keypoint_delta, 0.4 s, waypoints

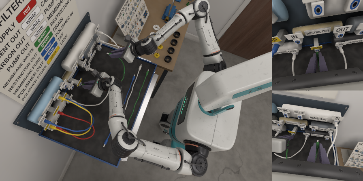R -46 859 560, -66 70 25, 36 0 93, 12. L -198 964 409, -66 71 25, 36 0 93, 11. Base. Camera 1030, 9 92 37, 100 -10 0

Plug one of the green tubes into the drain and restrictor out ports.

R500500500504501512495501489 L474500503490492493497492513 B500500500
